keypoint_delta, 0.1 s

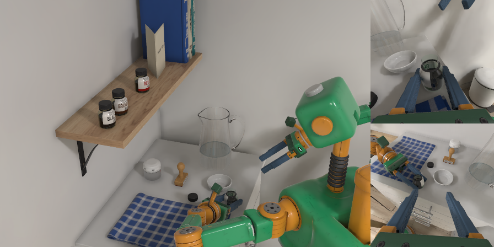R 234 888 1322, -79 62 2, 4 2 100, 60. L 129 996 1278, 52 32 79, 83 3 -55, 42. Camera 1021, -1 49 87, 100 2 0

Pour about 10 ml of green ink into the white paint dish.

R500500500 L500500500492500505508500495
